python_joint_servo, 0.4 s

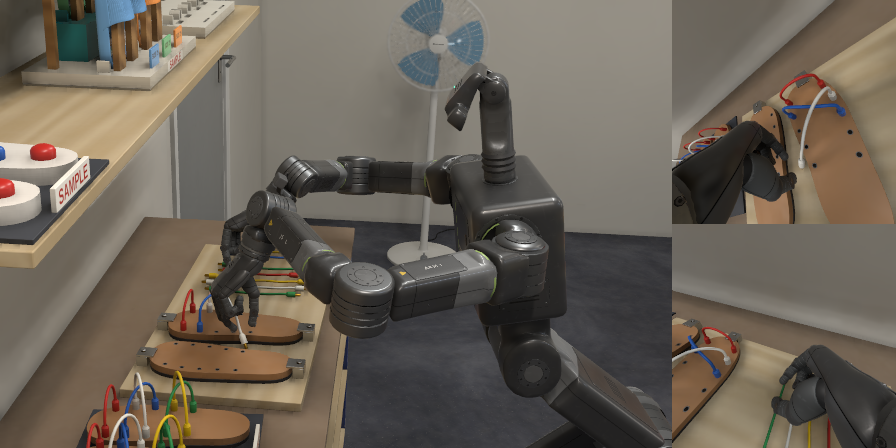R joints 81 45 -65 112 54 -71 83, 557 -102 86, 7 47 -88, 99 -15 0, 10, tips 15 29 124, 15 65 126, 6 43 74, -10 40 66, -21 39 59. L joints 99 33 -82 97 67 -97 67, 541 139 74, -25 9 -96, -96 -15 24, 10, tips 15 -29 124, 15 -65 125, 7 -44 74, -10 -40 66, -21 -39 59. Torso joints 193. Base. Camera 469 1746 911, -6 -93 -37, -100 5 3
right.servo_j([1.422, 0.786, -1.139, 1.957, 0.949, -1.236, 1.445])
right.gripper.move(0.010)
right.move_thumb(0.015, 0.029, 0.124)
right.move_index(0.015, 0.065, 0.126)
right.move_middle(0.006, 0.043, 0.074)
right.move_ring(-0.010, 0.040, 0.066)
right.move_little(-0.021, 0.039, 0.059)
left.servo_j([1.737, 0.567, -1.423, 1.693, 1.175, -1.696, 1.164])
left.gripper.move(0.010)
left.move_thumb(0.015, -0.029, 0.124)
left.move_index(0.015, -0.065, 0.125)
left.move_middle(0.007, -0.044, 0.074)
left.move_ring(-0.010, -0.040, 0.066)
left.move_little(-0.021, -0.039, 0.059)
torso.move(0.193)
base.move(0.000, 0.000, 0.000)

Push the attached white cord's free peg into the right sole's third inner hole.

right.servo_j([1.420, 0.790, -1.138, 1.962, 0.948, -1.235, 1.446])
right.move_thumb(0.014, 0.029, 0.124)
right.move_index(0.015, 0.064, 0.125)
right.move_middle(0.006, 0.044, 0.074)
right.move_little(-0.021, 0.040, 0.059)
left.servo_j([1.745, 0.490, -1.454, 1.637, 1.163, -1.752, 1.181])
left.move_index(0.015, -0.064, 0.125)
left.move_middle(0.006, -0.044, 0.075)
